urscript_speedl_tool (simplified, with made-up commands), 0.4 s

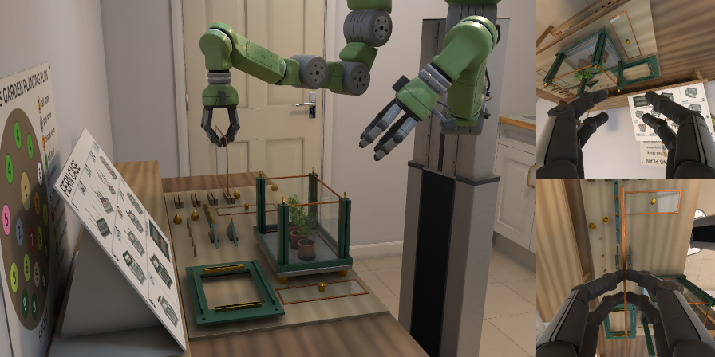R -125 281 1360, 0 100 0, 97 0 23, 0, tips 18 -6 145, 18 6 146, -18 6 145, -18 -6 146. L 203 216 1007, -63 76 12, -20 0 -98, 52, tips 18 34 147, 18 -33 146, -18 -33 146, -18 34 146. Base. Camera 550, 0 27 96, 100 1 0

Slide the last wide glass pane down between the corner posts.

right: speedl(in_tool([-0.217, 0.082, -0.074, 0.00, 0.00, 0.00]), a=5)
right: rq_move(254)
right: set_thumb([0.000, 0.000, 0.000])
right: set_index([0.000, 0.000, 0.000])
right: set_middle([0.000, 0.000, 0.000])
right: set_ring([0.000, 0.000, 0.000])
left: speedl(in_tool([0.001, 0.001, 0.000, 0.00, 0.00, 0.00]), a=5)
left: rq_move(150)
left: set_thumb([0.000, 0.000, 0.000])
left: set_index([0.000, 0.000, 0.000])
left: set_middle([0.000, 0.000, 0.000])
left: set_ring([0.000, 0.000, 0.000])
set_base([0.000, 0.000, 0.000])
